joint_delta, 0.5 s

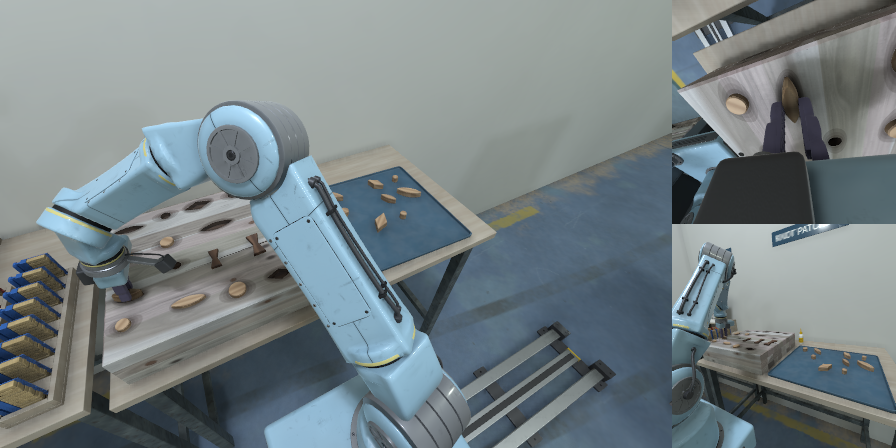R joints -15 38 39 92 -38 60 -42, 478 372 126, 1 15 -99, 100 -10 0, 15. Torso joints 399. Base. Camera 12 148 629, 63 -32 -71, -45 -89 0

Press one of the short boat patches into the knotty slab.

R442522455461445584499485 B500500500
